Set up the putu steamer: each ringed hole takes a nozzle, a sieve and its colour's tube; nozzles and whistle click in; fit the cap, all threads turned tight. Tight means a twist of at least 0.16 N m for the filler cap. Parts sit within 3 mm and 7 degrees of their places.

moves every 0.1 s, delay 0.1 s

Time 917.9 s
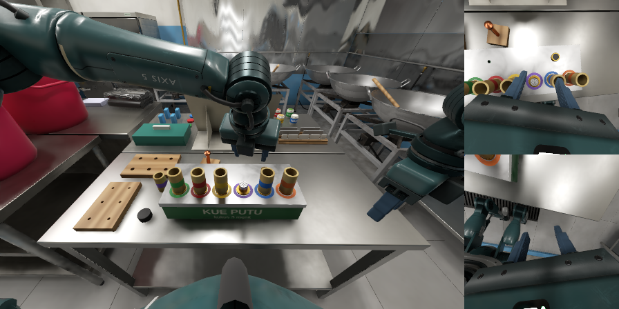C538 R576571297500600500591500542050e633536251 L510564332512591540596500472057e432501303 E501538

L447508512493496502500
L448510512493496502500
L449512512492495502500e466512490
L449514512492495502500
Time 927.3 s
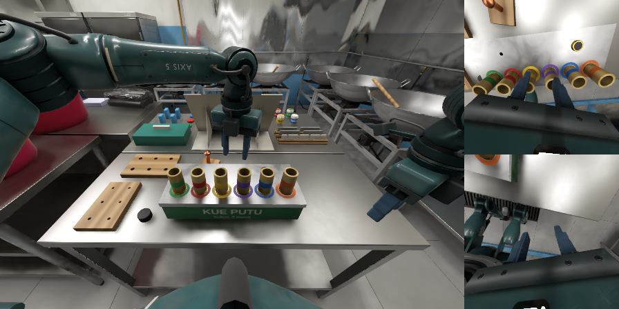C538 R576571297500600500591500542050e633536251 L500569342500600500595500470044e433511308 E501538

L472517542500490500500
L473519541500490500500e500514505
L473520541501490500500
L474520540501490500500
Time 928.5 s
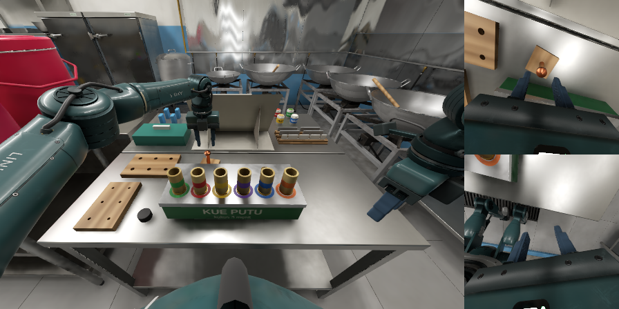C538 R576571297500600500591500542050e633536251 L475589379499600500600501506044e439528313 E501538

L501509499
L500518498
L500522498
L500521499500500499493
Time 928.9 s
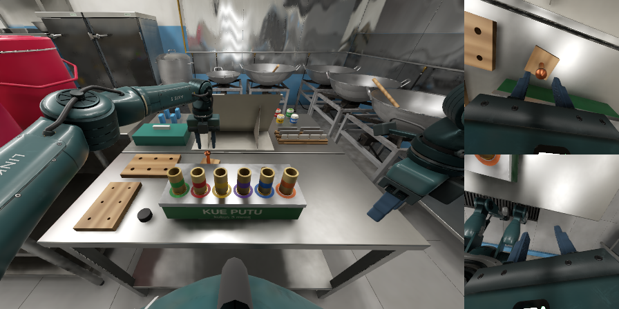C538 R576571297500600500591500542050e633536251 L475594378499600500600501505044e438531314 E501538

L500518500
L499514500
L500509500
L500505500
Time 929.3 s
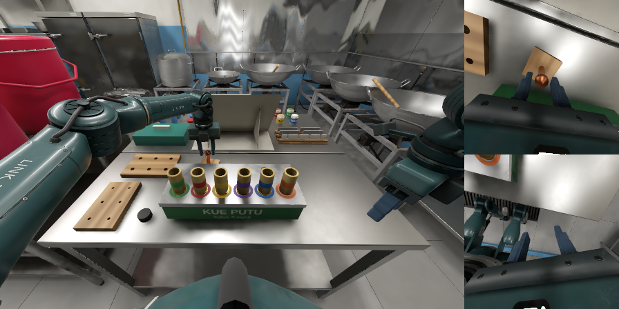C538 R576571297500600500591500542050e633536251 L475601378500600500600500505037e437534314 E501538

hold
hold
L500500500500500500463
hold
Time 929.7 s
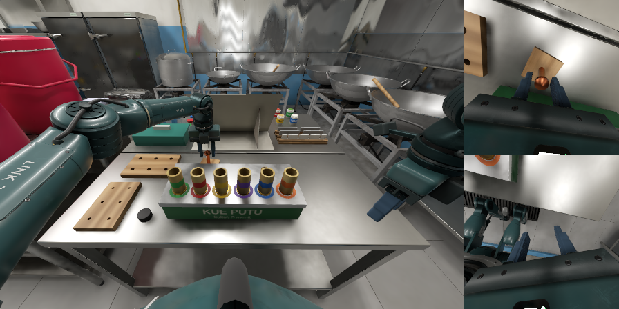C538 R576571297500600500591500542050e633536251 L475602378500600500600500505037e437534314 E501538

hold
hold
L500498500
L500489500
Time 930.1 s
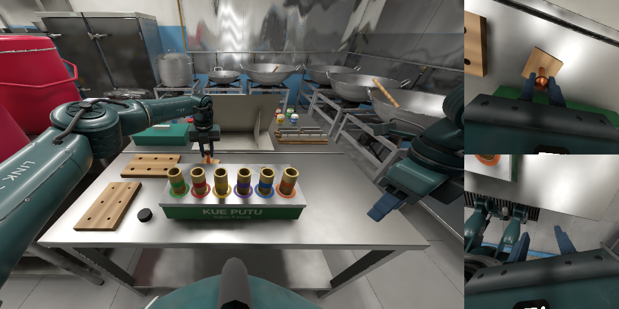C538 R576571297500600500591500542050e633536251 L475602378500600500600500506024e437534314 E501538

L500478500
L500466498
L500457493
L499454484e486468492
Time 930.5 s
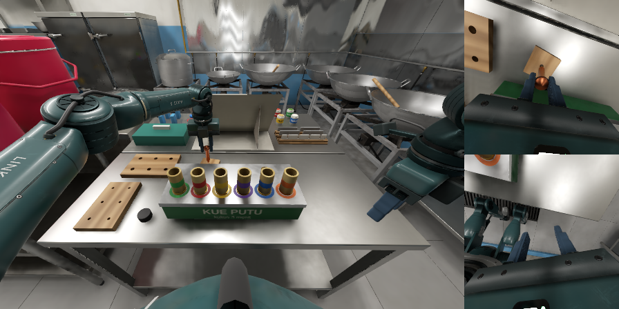C538 R576571296500600500591500542050e633536251 L475590377500600500600500506024e436527313 E501538

L498456474
L498464464
L498471456
L497481454
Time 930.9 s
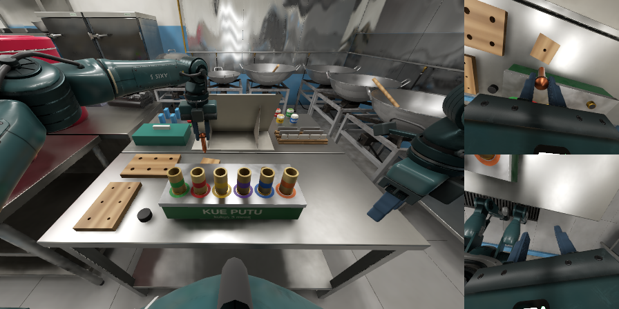C538 R576571297500600500591500542050e633536251 L475573365500600501600500506024e423514307 E501538

L498490456
L499501467
L499509480
L499509491
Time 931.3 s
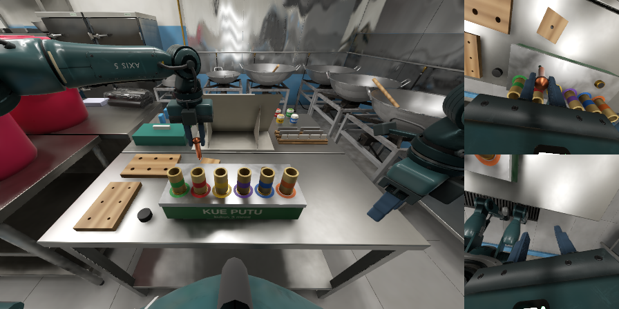C538 R576571297500600500591500542050e633536251 L474570349500600500600500506024e414511302 E501538

hold
hold
hold
L501507500
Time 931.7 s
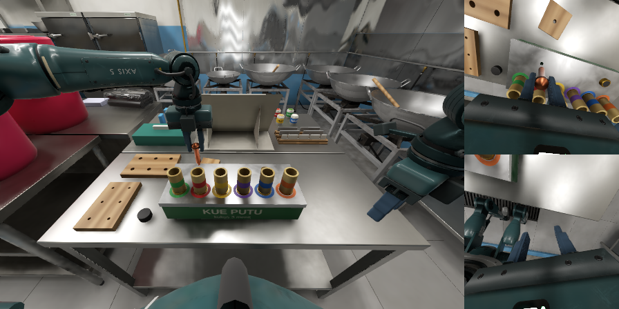C538 R576571297500600500591500542050e633536251 L473571347500600500600500506024e413511302 E501538

L501514501
L500517501e501503502
L500514501e501502501
L500510500
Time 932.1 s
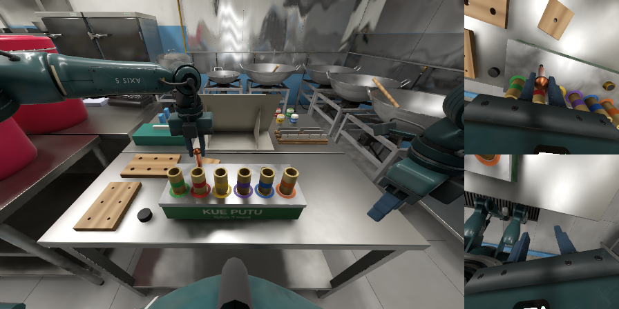C538 R576571297500600500591500542050e633536251 L474577347500600499600500506024e414513303 E501538

L500509500
L500508500
L500509500
L500510500
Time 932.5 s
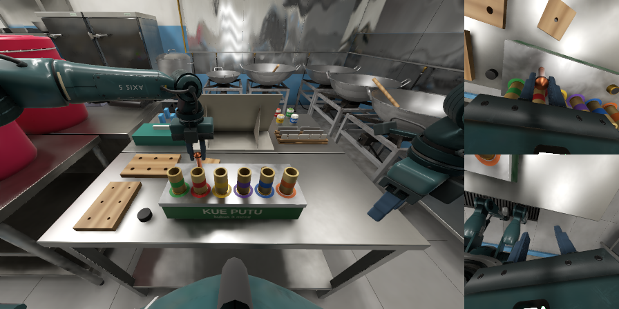C538 R576570297500600500591500542050e633536251 L474581347500600500600500506024e414514304 E501538

L500510500
L500509500501500500500
L500512500
hold
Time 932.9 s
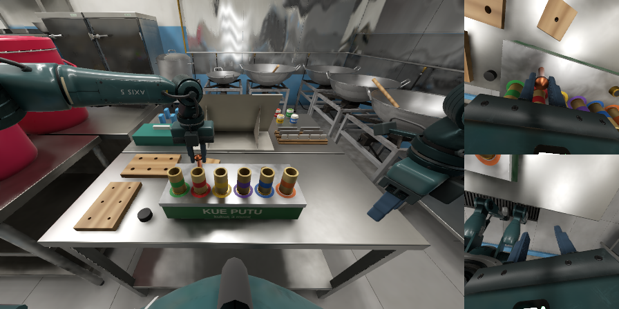C538 R576571297500600500591500542050e633536252 L474583348500600501600500505024e413515304 E501538

L501510500
L500503500
L500497500
L501495500
hold
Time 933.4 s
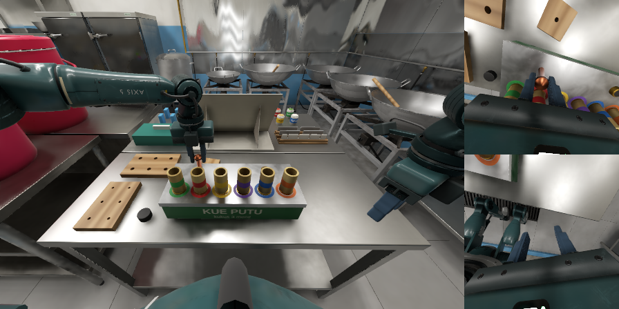C538 R576571296500600500591500542050e633536251 L474582347500600500600500505024e413515303 E501538

L501495500
hold
L501495500500500500518
hold
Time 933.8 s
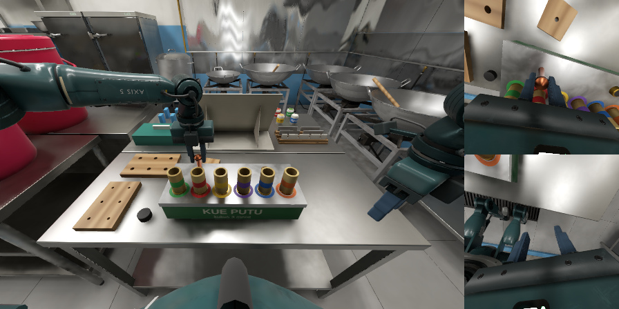C538 R576570296500600500591500542050e633536251 L474582347500600500600500505024e413515303 E501538

hold
hold
L499500500
L499491499
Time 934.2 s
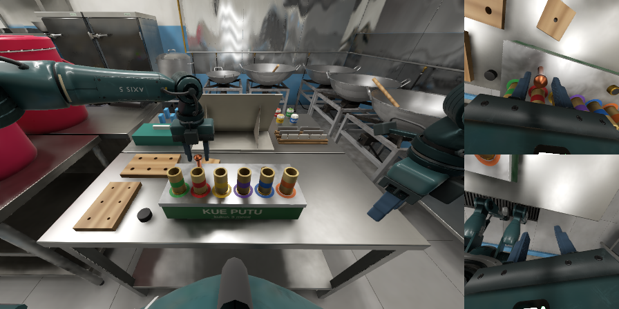C538 R576571297500600500591500542050e633536251 L474581347500600500600500505042e413514304 E501538

L498481498500499500500
L490474493500492500500
L480472487500485500518
L468478480500483500500e472486477
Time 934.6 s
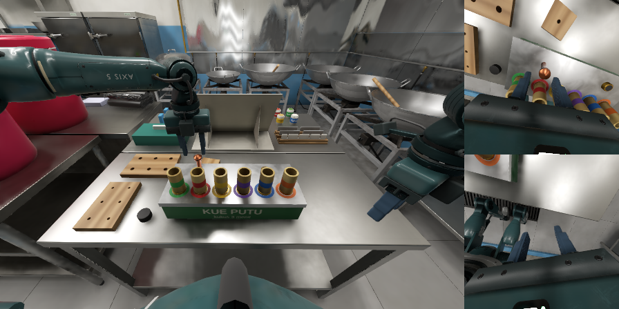C538 R576571297500600500591500542050e633536251 L469570345500600501599500517044e409510299 E501538

L460487474499483500500e464491472
L456495471499482500500e460499469
L455500471500482500500e460505466
L456507472500482501500e462510466
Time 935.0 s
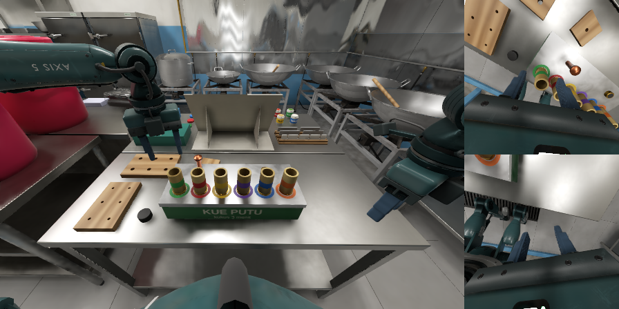C538 R576571296500600500591500542050e633536251 L451567333501600501591499542060e392509286 E501538

L458516473499482501500e465515467
L464529477499482500500e470521472
L471539482500482500500e477523478
L479546487500482500500e484520485
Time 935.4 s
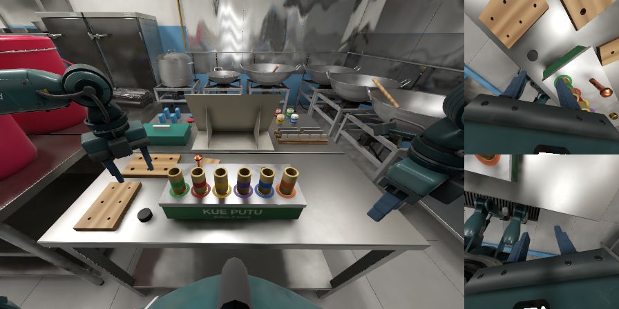C538 R576571297500600500591500542050e633536251 L435579322500600500575500566060e379517273 E501538

L486549492500483500500e490519493
L492549496500483500500e494524501
L496545498500482500500e497523505
L498535499500484500500
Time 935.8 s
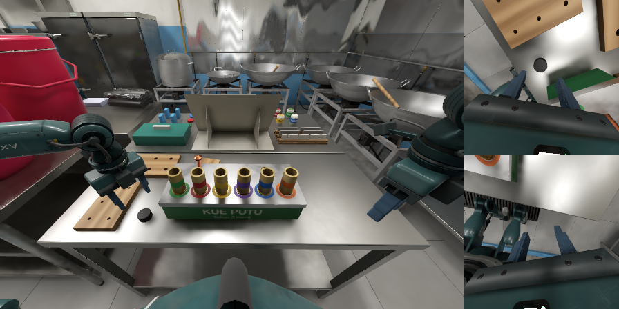C538 R576571296500600500591500542050e633536251 L431600320500600500555500583060e376527272 E501538

L499525499500488500500
L500513500500493500500
hold
hold
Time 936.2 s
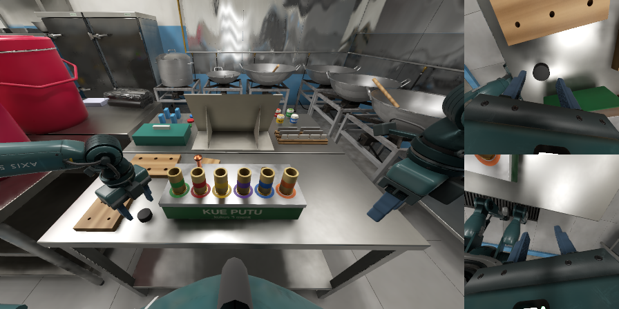C538 R576571297500600500591500542050e633536251 L431607320500600500545500589060e376529274 E501538

hold
hold
L500507499
L500514499
L501516499
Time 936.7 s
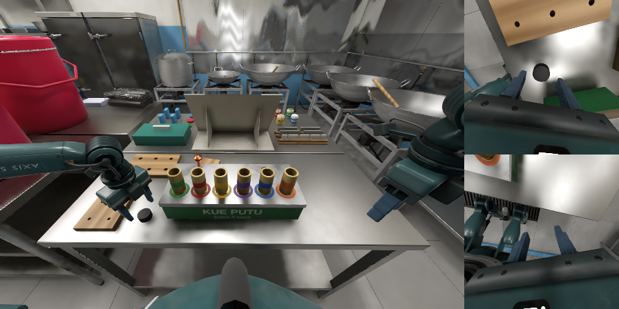C538 R576571297500600500591500542050e633536251 L431609319500600500545500589060e376530274 E501538

L501515500500500500492
L500514500e501508503
L500511500e499510501
L500506500e499508500
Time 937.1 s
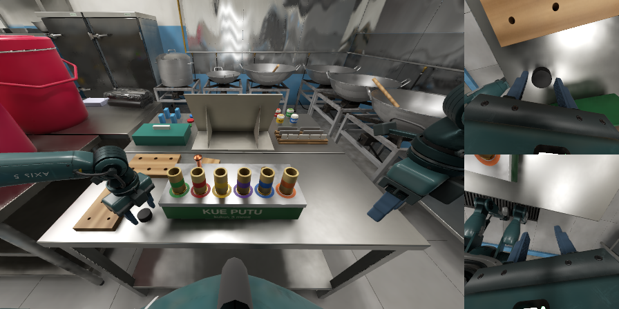C538 R576571297500600500591500542050e633536251 L431615319500600500545500589052e376533276 E501538

L500503500e499505499
hold
hold
hold
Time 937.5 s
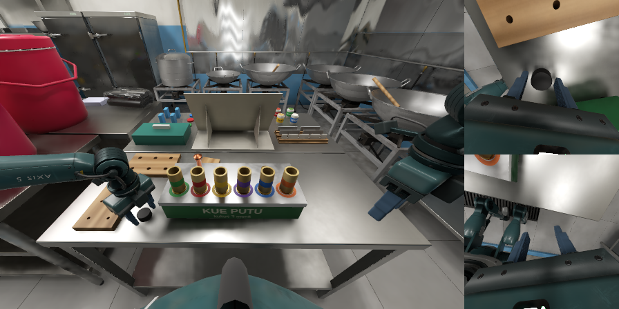C538 R576570296500600500591500542050e633535251 L431615319500600500545500589052e376534275 E501538

L500500500500500500460
L500501500500500500460
L500501500500500500460
L500500500500500500460
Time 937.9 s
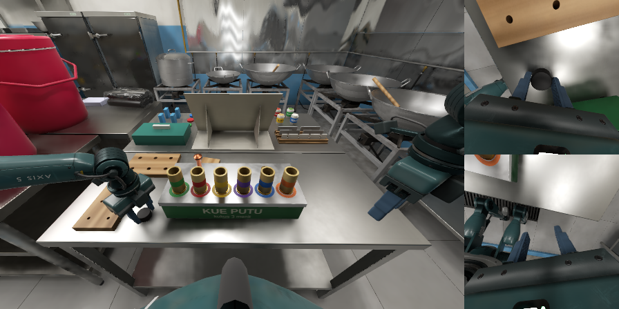C538 R576570297500600500591500542050e633535252 L431615319500600500545500589039e376534276 E501538

hold
hold
L500498500
L500490500
L500480500500499500500
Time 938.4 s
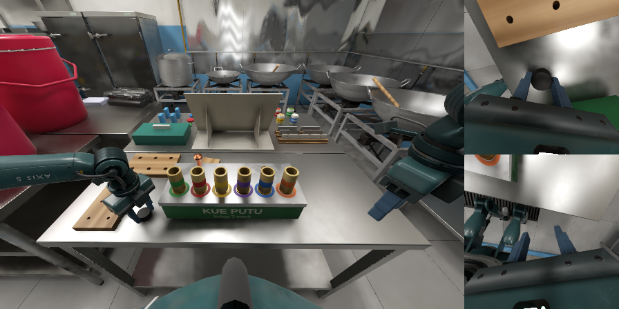C538 R576570296500600500591500542050e633535251 L431614319500600500545500589039e376533275 E501538

L501468500500492500500
L503458500500485500500
L507453501500483500500
L510451502500482500500e505481503
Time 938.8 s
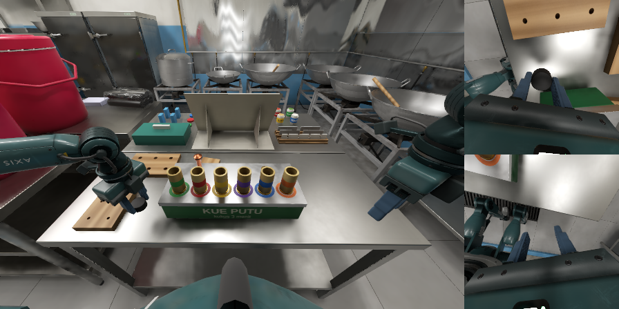C538 R576570297500600500591500542050e633535252 L432599320500600500531500595039e375531273 E501538

L516452504500482500500e509478509
L521455505500482500500e513477513
L527459507499482500500e518476518
L532463509500482500500e523475521
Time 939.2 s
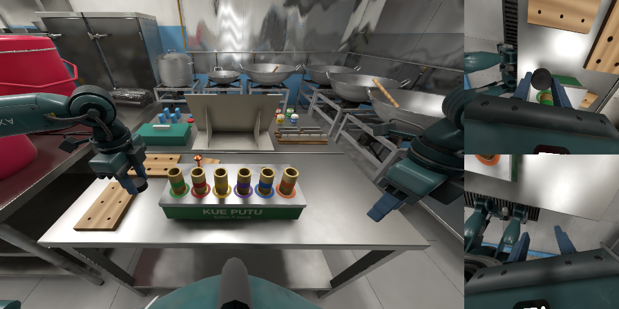C538 R576571296500600500591500542050e633536251 L441577322500600500501500600039e381520278 E501538

L538468511500482500500e528475524
L542474512500482499500e532477525
L545479513500482499500e536479525
L546484513501483500500e539481524
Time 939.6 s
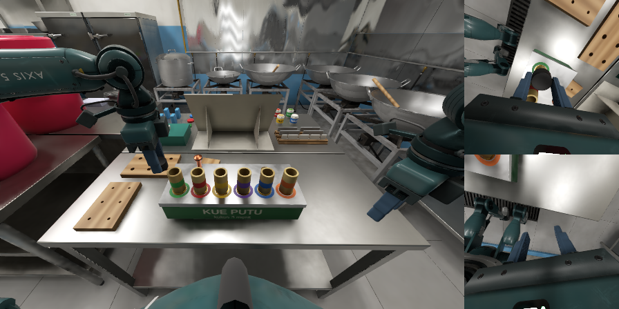C538 R576571297500600500591500542050e633536251 L457566327500600500477500597039e391511286 E501538

L548488513501483500500e541484522
L549491513500482499500e543487521
L549494514500482499500e544489518
L549496514501482499500
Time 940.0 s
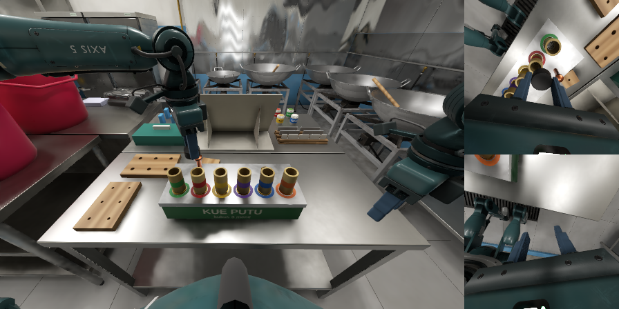C538 R576571297500600500591500542050e633536251 L481561333500600499449500586039e415503298 E501538

L549499513501482500500
L549500514500482500500
L548502514500482499500
L548504514501482499500
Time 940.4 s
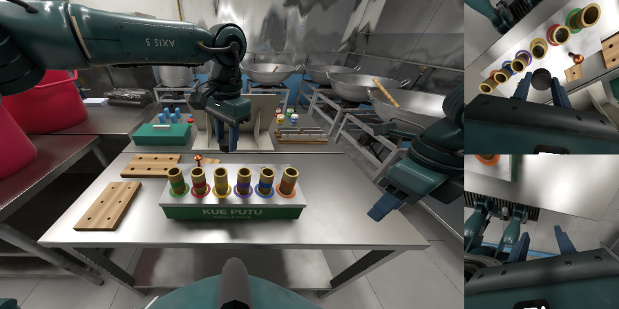C538 R576571297500600500591500542050e633536251 L499561338499600499429500571039e431502303 E501538

L548508514501483500500
L548512514501482500500
L542517512501482499500
L535521510501483499500
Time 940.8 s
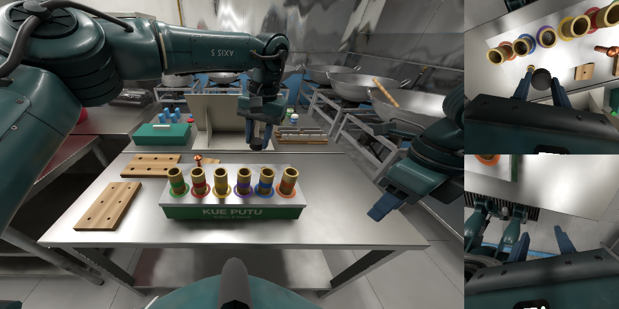C538 R576571297500600500591500542050e633536251 L522566344500600500411500546039e458508305 E501538

L521523508500484500500
L509520505500487500500
L502511502501493500500
L500504500
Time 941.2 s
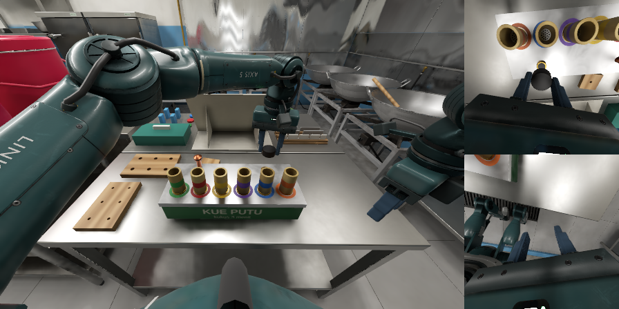C538 R576571296500600500591500542050e633536251 L529573346500600500404500529039e466513306 E501538

hold
hold
L500511501
L500522502
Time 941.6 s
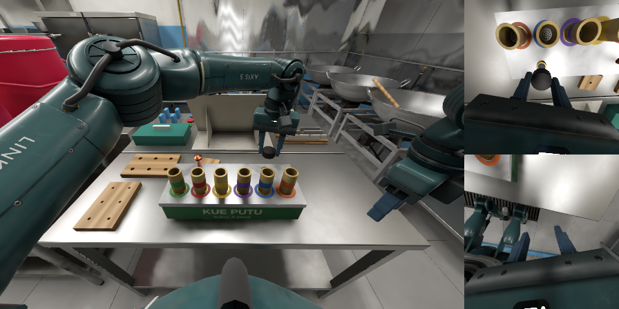C538 R576571297500600500591500542050e633536251 L529575347500600500404499529039e466514306 E501538

L500526501
L500524501
L500519501
L500515500
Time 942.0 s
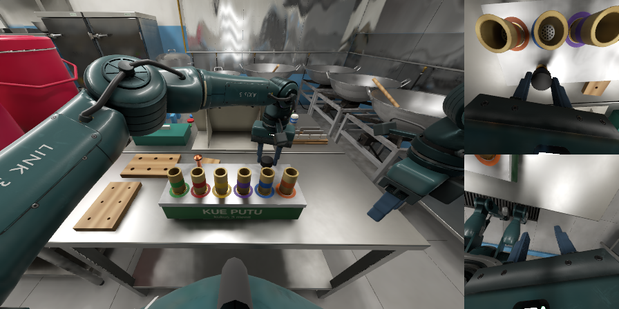C538 R576571297500600500591500542050e633536251 L529586347499600500404499529039e466519308 E501538

L500512500e500502500
L500509500
L500507500
L500506500
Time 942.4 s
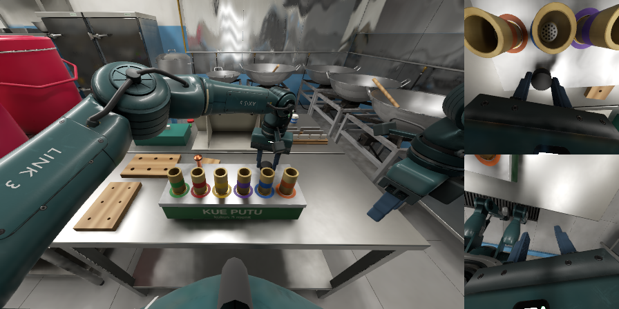C538 R576571297500600500591500542050e633536251 L529589347499600500404499529039e466520308 E501538

L500506500
hold
hold
L500503501500509499500
L500503501500521499500
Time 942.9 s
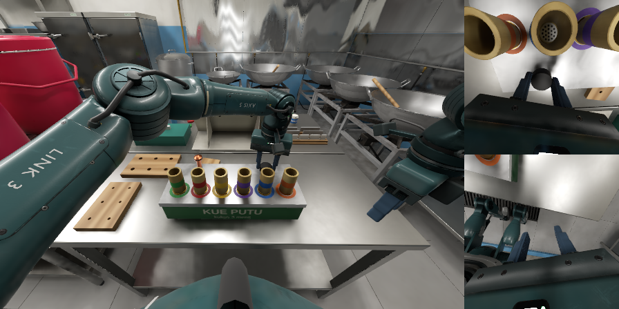C538 R576571297500600500591500542050e633536251 L529590347500600500405499531039e466521308 E501538

L500503501500536500500
L500503501500549500500
L500503501500555500500
L500503501500556500500
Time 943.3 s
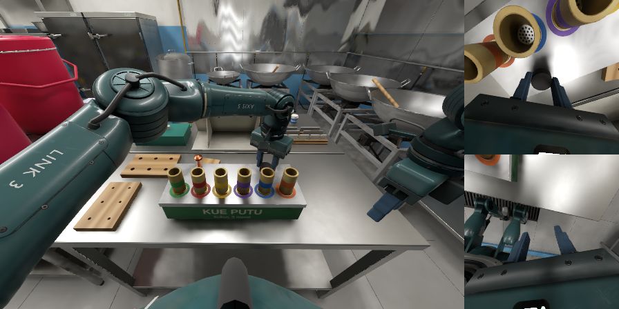C538 R576571297500600500591500542050e633536252 L529590347500600501438500578039e464523309 E501538

L500503501500555501500
L500503501500556501500
L500503501500556500500
L500503501500555500500
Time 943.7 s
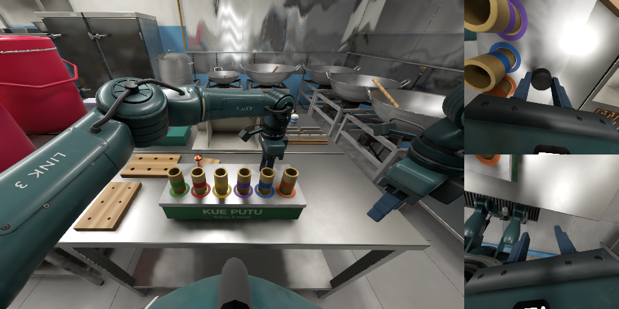C538 R576571297500600500591500542050e633536252 L529591347500600500516500599039e463526310 E501538

L500503501500556501500e500503500
L500503501500556501500
L500503501500556501500
L500503501500556501500
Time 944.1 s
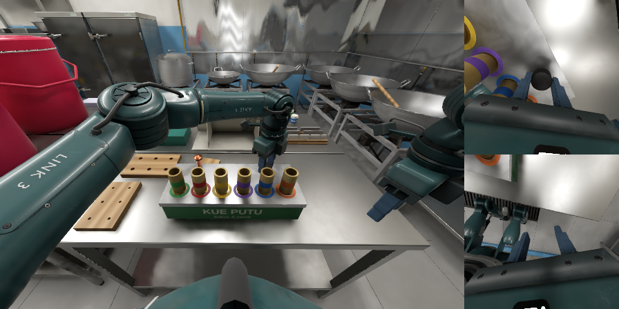C538 R576571297500600500591500542050e633536252 L529591347501600500577499564039e463527311 E501538

L500503501500556501500
L500503501500556501500
L500503501500555501500
L500503501500554501500
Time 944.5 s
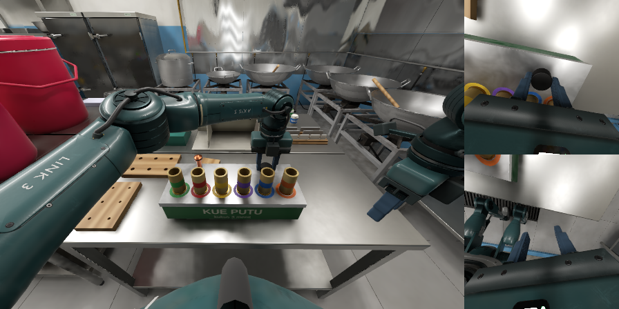C538 R576571297500600500591500542050e633536252 L529591347501600500599499486039e462529311 E501538

L500503501500545501500
L500503501500534501500
L500503501501519501500
hold
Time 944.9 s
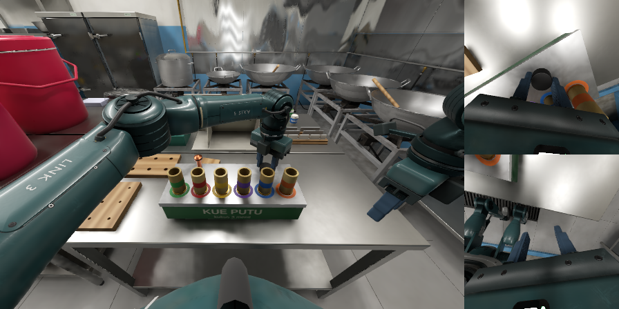C538 R576571297500600500591500542050e633536252 L529591347501600499567499425039e462531312 E501538

hold
L500503501500501501511
hold
hold
